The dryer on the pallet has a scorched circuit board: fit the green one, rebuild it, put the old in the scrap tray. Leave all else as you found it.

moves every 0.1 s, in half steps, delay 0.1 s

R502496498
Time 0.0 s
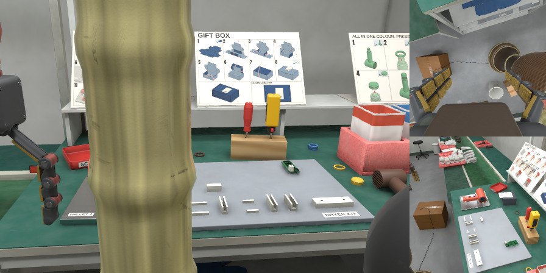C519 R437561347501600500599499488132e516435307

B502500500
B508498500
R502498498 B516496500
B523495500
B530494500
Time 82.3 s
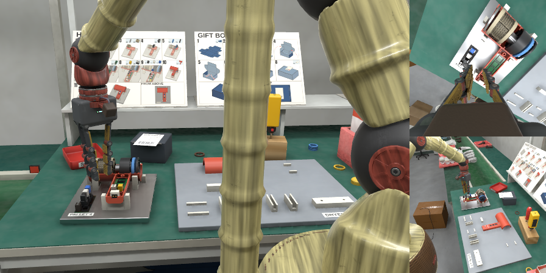C519 R438590451500600499576500565025e506463393

R484500496500538502500
R486500496500538500500
R486500496500538500500
R486500496500538500500
R488502496500536500500
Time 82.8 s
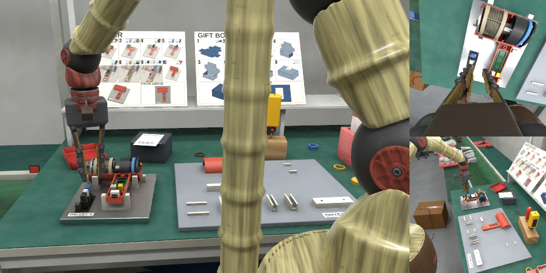C519 R433591451500600500594500534025e503466393

R490502497500536500500
R492500497500530502500
R492502497500524502500
R486512496
R480524497500504500500
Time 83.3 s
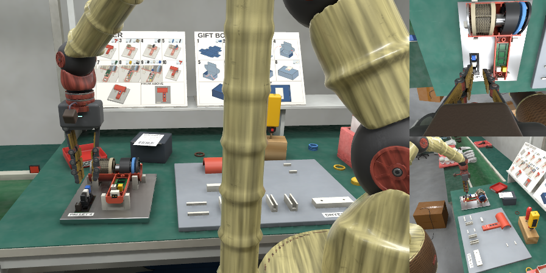C519 R430592451500600499600500507025e501468394

R486530498
R496526497
R503512496
hold
hold
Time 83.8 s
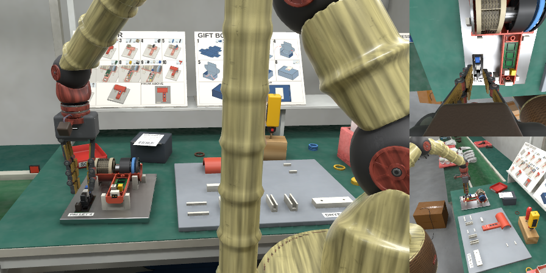C519 R428599451500600499600500506025e497472395

R502496498
hold
hold
hold
hold
hold
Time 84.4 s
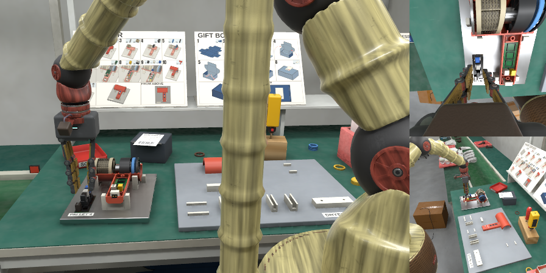C519 R428599451500600499600500506025e497472395

R504506499502500500500
R504516499
R505524497
R502522498
R503520496
R503514496
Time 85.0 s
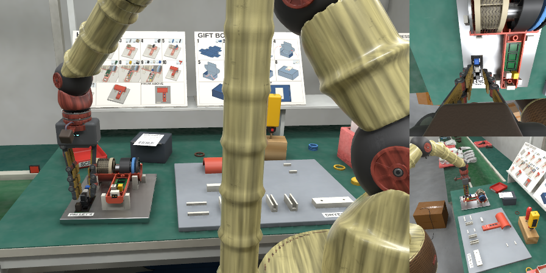C519 R428604451500600500600500506025e496475396

R503506496
hold
R500496498
R500496498500498500484
hold
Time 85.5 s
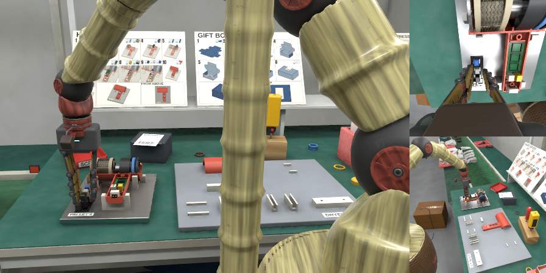C519 R428607451500600500600500506025e496476397

R502496498
hold
hold
hold
hold
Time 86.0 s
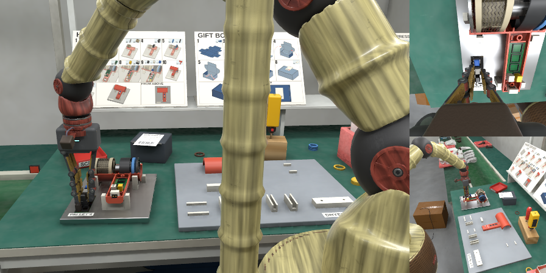C519 R428607451500600500600500507016e495476397

hold
R502496498502500500504
hold
R503496496
hold
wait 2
